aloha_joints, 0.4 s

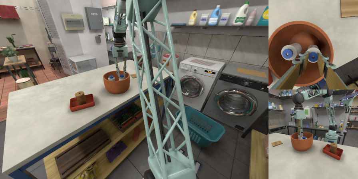R joints 28 29 86 0 64 -171, 735 -377 149, 0 0 -100, -61 -79 0, 32. Torso joints 144. Camera 43 147 527, 60 -59 -53, -70 -71 0
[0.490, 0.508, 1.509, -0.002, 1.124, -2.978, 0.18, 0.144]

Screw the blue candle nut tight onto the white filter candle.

[0.490, 0.509, 1.509, -0.002, 1.125, -2.675, 0.14, 0.144]
